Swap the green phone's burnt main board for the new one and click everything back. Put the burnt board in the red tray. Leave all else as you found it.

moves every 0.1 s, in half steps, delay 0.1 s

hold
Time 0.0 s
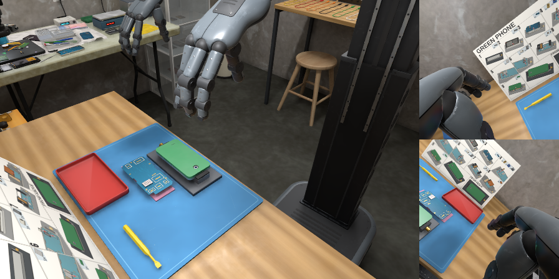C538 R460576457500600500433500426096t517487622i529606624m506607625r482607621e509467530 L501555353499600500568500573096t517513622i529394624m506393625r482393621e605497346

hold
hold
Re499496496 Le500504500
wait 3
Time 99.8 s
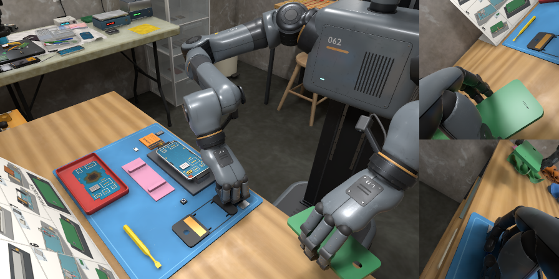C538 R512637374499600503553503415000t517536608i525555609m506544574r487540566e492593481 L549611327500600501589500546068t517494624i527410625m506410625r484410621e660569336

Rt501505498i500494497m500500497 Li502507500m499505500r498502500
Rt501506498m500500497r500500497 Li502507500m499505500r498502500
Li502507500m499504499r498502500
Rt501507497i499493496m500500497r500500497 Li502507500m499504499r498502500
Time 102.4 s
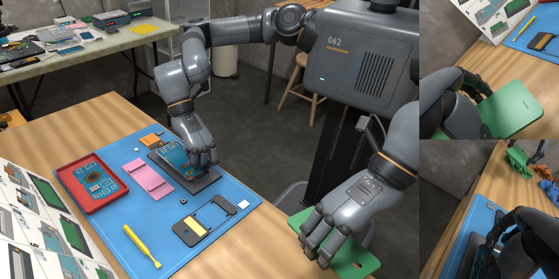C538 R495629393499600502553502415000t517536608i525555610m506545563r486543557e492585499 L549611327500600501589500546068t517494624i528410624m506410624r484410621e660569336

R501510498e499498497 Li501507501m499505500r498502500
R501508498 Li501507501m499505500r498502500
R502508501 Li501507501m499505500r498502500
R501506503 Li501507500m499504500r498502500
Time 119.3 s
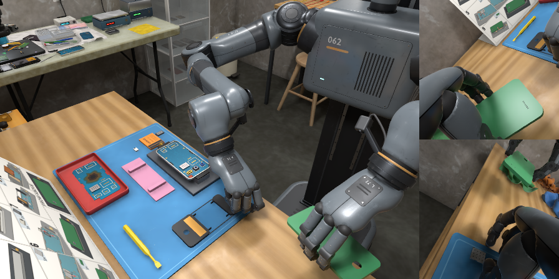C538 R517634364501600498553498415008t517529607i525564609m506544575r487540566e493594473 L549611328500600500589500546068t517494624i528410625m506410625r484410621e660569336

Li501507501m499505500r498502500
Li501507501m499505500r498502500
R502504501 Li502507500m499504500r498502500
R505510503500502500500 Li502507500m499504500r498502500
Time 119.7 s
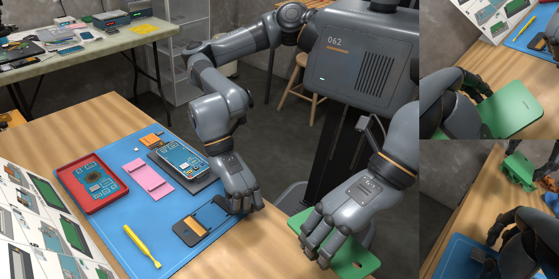C538 R517635364501600498553498415008t517529607i525564609m506544575r487540566e493594473 L549611327500600501589500546068t517494624i527410625m506410625r484410621e660569336

R507514504 Li502507500m499505500r498502500
R507514504500502500500 Li502507500m499505499r498502500
R505510503 Li502507500m499505499r498502500
Li502507500m499504499r498502500
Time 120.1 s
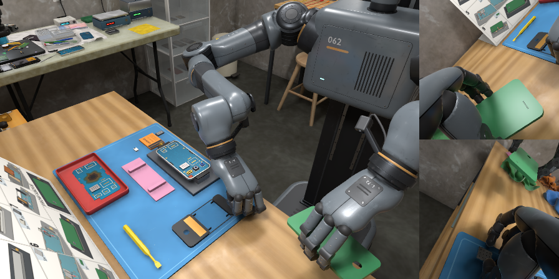C538 R518637365502600498552498415008t517529607i525564609m506544575r487540566e493595474 L549611327500600501589500546068t517494624i527410625m506410625r484410621e660569336

Li502507500m499504500r498502500
R500500500 Li502507500m499504500r498502500
Li502507500m499504500r498502500
Rt501504500i500495500 Li501507501m499505500r498502500
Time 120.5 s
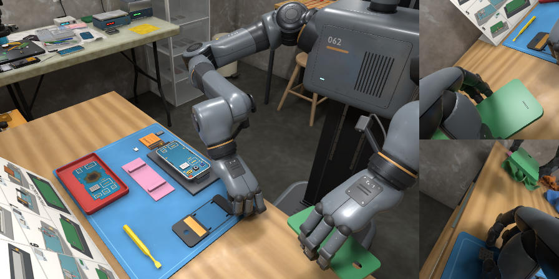C538 R519637365502600498552498415008t517529607i525564609m506544575r487540566e493596474 L549611327500600501589500546068t517494624i528410624m506410624r484410621e660569336

Li501507501m499505500r498502500
Ri499495500 Li501507501m499504500r498502500
Rt500498500i500499500 Li501507500m499504500r498502500
Rt501502499i500497498m500500499 Li502507500m499504500r498502500
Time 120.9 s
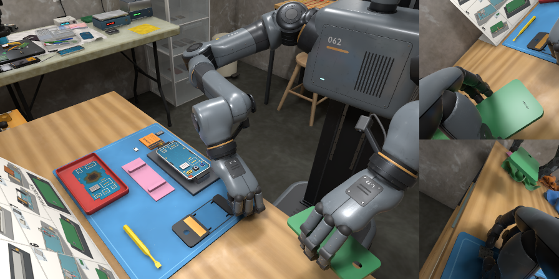C538 R519637365502600498552498415004t517531608i525560609m506544575r487540566e493596474 L549611327500600501589500546068t517494624i527410625m506410625r484410621e660569336

Rt501506497i500494496m500500497r500500497 Li502507500m499505500r498502500
Rt501509496i499491495 Li501507501m499505500r498502500
Rm500500497r500500497 Li501507501m499504500r498502500
Rm500500497r500500497 Li501507501m499504500r498502500
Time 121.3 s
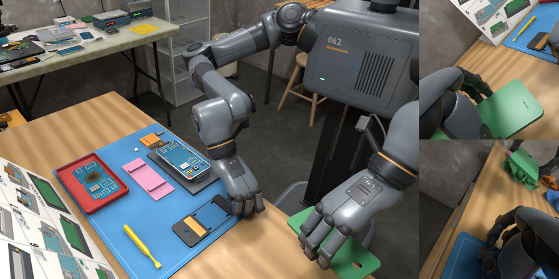C538 R519637365502600498552498415004t517531607i525560609m506544572r487540564e493596474 L549611327500600501589500546068t517494624i528410625m506410625r484410621e660569336

Rt501509496m500500497r500500497 Li502507500m499504500r498502500
Rm500500497r500500497 Li502507500m499505500r498502500
Rm500500497r500500497 Li502507500m499505500r498502500
Li502507500m499504499r498502500
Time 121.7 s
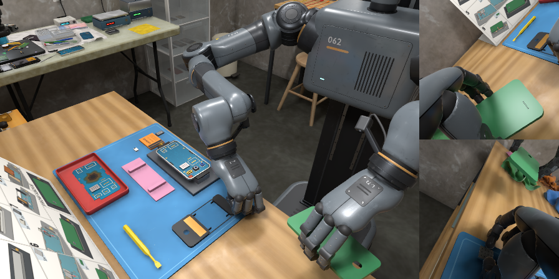C538 R519637365502600498552498415004t517531607i525560609m506544568r487540559e493596474 L549611327500600501589500546068t517494624i527410625m506410625r484410621e660569336

R500488500m500500497r500501498 Li502507500m499504499r498502500
R500468500 Li502507500m499504499r498502500
R487452513 Li502507500m499504500r498502500
R470450534i499491496m500501498r500501499 Li502507500m499504500r498502500
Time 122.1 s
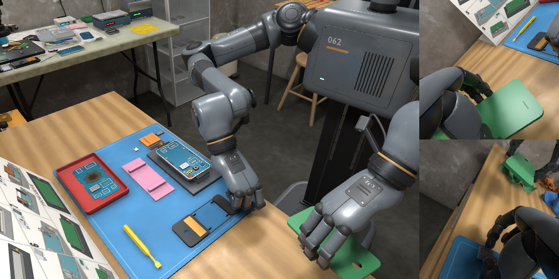C538 R518632366501600498552498414004t517531607i525559609m506544565r487541558e492593475 L549611327500600501589500546068t517494624i527410625m506410624r484410621e660569336

R452460553 Li502507500m499504500r498502500
R435482568 Li501507501m499505500r498502500
R426496577500498500500 Li501507501m499505500r498502500
R425500578e502474574 Li501507501m499504500r498502500
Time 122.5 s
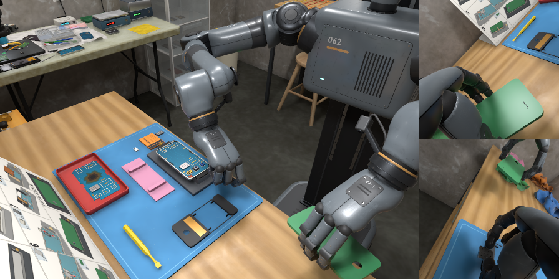C538 R505627379501600497552497415004t517531608i525559609m506545563r487542557e491589488 L549611328500600501589500546068t517494624i528410625m506410624r484410621e660569336

R430500574e505472566 Li502507500m499504500r498502501
R434502567e506474555 Li502507500m499504500r498502501
R450508552501498498500 Li502507500m499505500r498502500
R468512534 Li502507501m499505500r498501500
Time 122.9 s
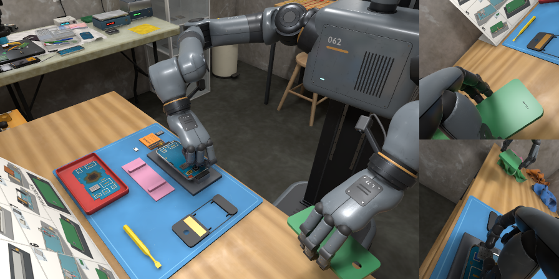C538 R491627393501600497553497415004t517531608i525559609m506545563r487542557e492584501 L549611328500600501589500546068t517494624i528410625m506410625r484410621e660569336

R482510517 Li502507501m499505500r498501500
Li501507501m499504500r498501500
Li502507500m499504500r498501500
Li502507500m499505500r498501500
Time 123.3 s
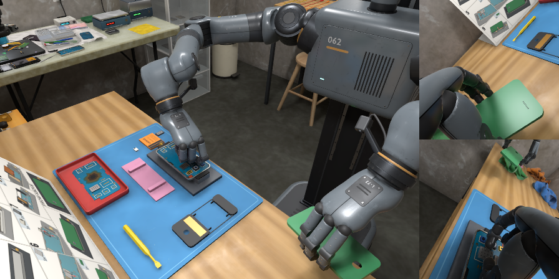C538 R489628396502600498553497415004t517531608i525559609m506545563r487542557e492584502 L549611327500600501589500546068t517494624i527410625m506410625r484410621e660569336

Li502507500m499505500r498502500
R500504500 Li502507500m499505499r498502500
R503506499 Li502507500m499504499r498502500
R503508499 Li502507500m499504499r498502500
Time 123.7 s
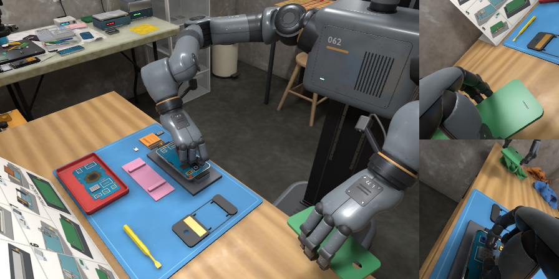C538 R489629396502600498553497415004t517531608i525559609m506545563r487542557e492584502 L549611327500600501589500546068t517494624i527410625m506410625r484410621e660569336

R500508500 Li502507500m499504500r498502500
R499508502 Li502507500m499504500r498502500
R499506502 Li501507500m499504500r498502500
R499506502 Li501507501m499505500r498502500
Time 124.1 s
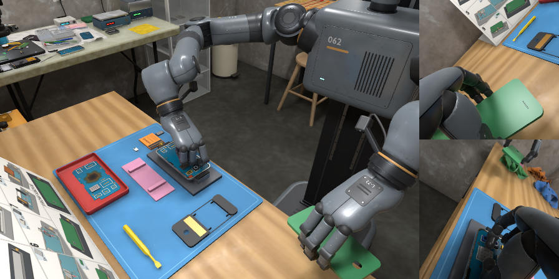C538 R489630395502600497553497415004t517531608i525559609m506545563r487542557e492584502 L549611327500600501589500546068t517494624i528410624m506410624r484410621e660569336

Li501507501m499505500r498502500
Li501507501m499505500r498502500
Li501507500m499504500r498502500
Rr500501500 Li502507500m499504500r498502500
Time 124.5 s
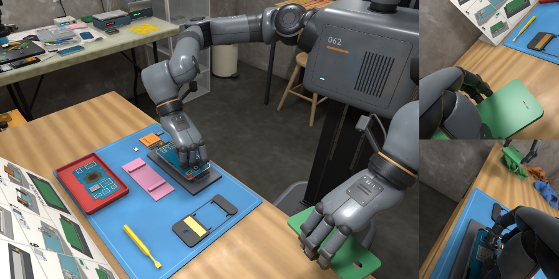C538 R489630395502600497553497415004t517531608i525559609m506545563r487542557e492584502 L549611328500600501589500546068t517494624i527410625m506410625r484410621e660569336

Rt501504499i500496498 Li502507500m499504500r498502500
R499504502t500499500i500501500r500499500 Li501507501m499505500r498502500
R501502503r500499500 Li501507501m499505500r498502500
R501500503t500498500i500502500 Li501507501m499505500r498502500
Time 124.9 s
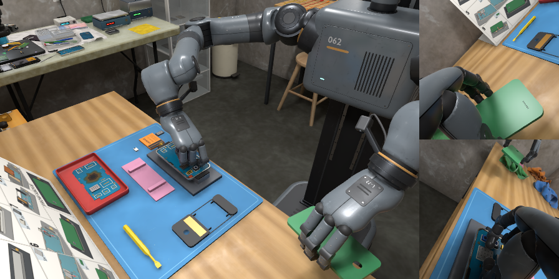C538 R489630395502600497553497415004t517531608i525560609m506545563r487542557e492584502 L549611327500600501589500546068t517494624i528410625m506410625r484410621e660569336

R495492504t500497500i500503500 Li502507500m499504500r498502500
R485480510t500499500 Li502507500m499504500r498502500
R458476519 Li502507500m499504500r498502500
R428484534502500501500i500501500m500499505r500499504 Li502507500m499505499r498502500
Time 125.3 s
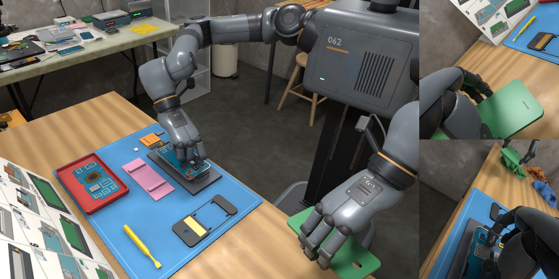C538 R486628397502600498553497415008t517529608i525563609m506545563r487542557e492583503 L549611327500600501589500546068t517494624i527410625m506410625r484410621e660569336

R408494545503500502500m500500506r500499505 Li502507500m499505499r498502500
R403498549m500501507r500499505 Li502507500m499504499r498502500
R400498550503500502500m500500506r500500506 Li502507500m499504500r498502500
R401500548m500499505r500500505 Li502507500m499504500r498502500
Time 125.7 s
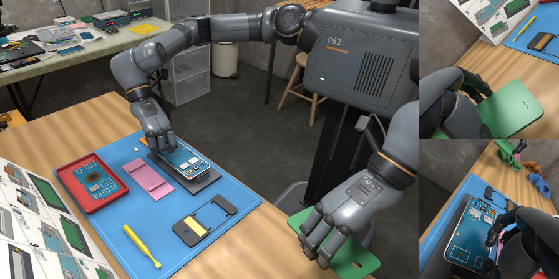C538 R464626408500600500553499415008t517529608i525563609m506545571r487541563e492582503 L549611328500600500589500546068t517494624i528410625m506410624r484410621e660569336

R409510543503500502500e495500481 Li502507500m499504500r498502500
R422524537m500500502e496504479 Li501507501m499505500r498502500
R448534525e497508482 Li501507501m499505500r498502500
R477536512 Li501507501m499504500r498502500
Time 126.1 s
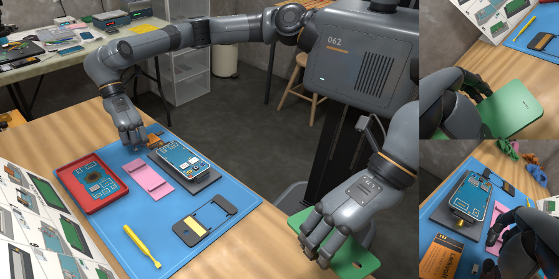C538 R447631416500600501553501415008t517529608i525563609m506544575r487541566e491583498 L549611328500600500589500546068t517494624i528410625m506410624r484410621e660569336

R496526502 Li501507500m499504500r498502500
Li502507500m499504500r498502500
Li502507500m499505500r498502500
R500500500 Li502507501m499505500r498502500
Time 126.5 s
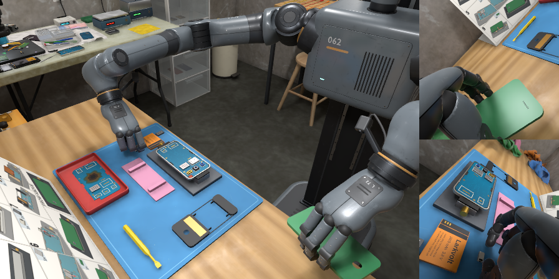C538 R447634416500600501553501415008t517529608i525563609m506544575r487541566e491584498 L549611327500600501589500546068t517494624i528410625m506410625r484410621e660569336

Li502507501m499504500r498502500
R502504501 Li501507501m499504500r498502500
R504510505500498500500 Li502507500m499504500r498502501
R506514506500496500500 Li502507500m499505500r498502501
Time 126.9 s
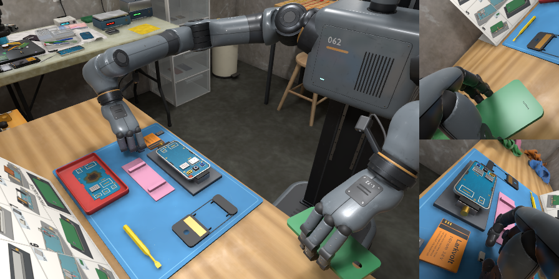C538 R447635416499600501554501416008t517529608i525563609m506544575r487541566e492584498 L549611327500600501589500546068t517494624i527410625m506410625r484410621e660569336

R506514506500496500500 Li502507500m499505500r498502500
R504510505500496500500 Li502507500m499505499r498501500
Li502507500m499504499r498501500
Li502507500m499504499r498501500
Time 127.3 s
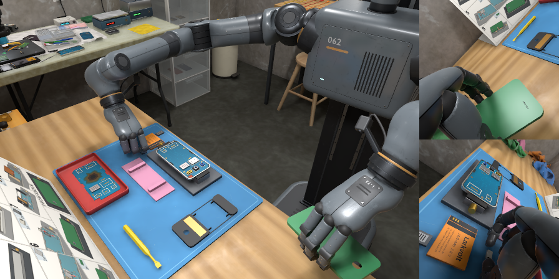C538 R448637417499600501556501417008t517529608i525563609m506544575r487541566e492585499 L549611327500600501589500546068t517494624i527410625m506410625r484410621e660569336

Li502507500m499504500r498501500
Ri500499500 Li502507500m499504500r498501500
Rt500504500i499495500 Li501507500m499505500r498502500
Li501507501m499505500r498502500
Rt500504500i499495500 Li501507501m499505500r498502500
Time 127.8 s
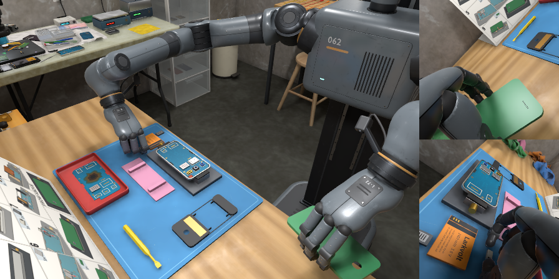C538 R448637417499600501556501417004t517531608i525560609m506544575r487541566e492585499 L549611327500600501589500546068t517494624i528410624m506410624r484410621e660569336

Ri499495500 Li501507501m499504500r498502500
Rt500502500i499495500 Li501507500m499504500r498502500
Rt501500499i500498498 Li501507500m499505500r498502500
R500502500t501504497i500495496m500500498r500500498 Li502507501m499505500r498502500
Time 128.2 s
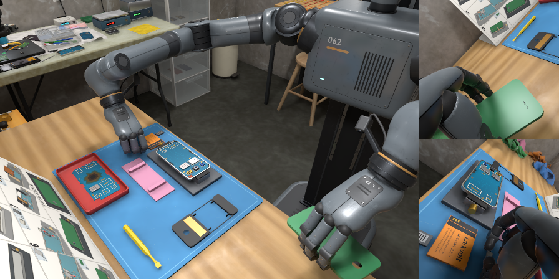C538 R448637417499600501556501417001t517533608i525556610m506544575r487541566e492585499 L549611327500600501589500546068t517494624i527410625m506410625r484410621e660569336

Rt502508496i500493495m500500497r500500497 Li501507501m499504500r498502500
Rt501509496m500500497 Li501507500m499504499r498502500
Rt501510496i499491495m500500497r500500497 Li502507500m499505500r498502500
Rt502510496m500500497r500500497 Li502507500m499504500r498502500
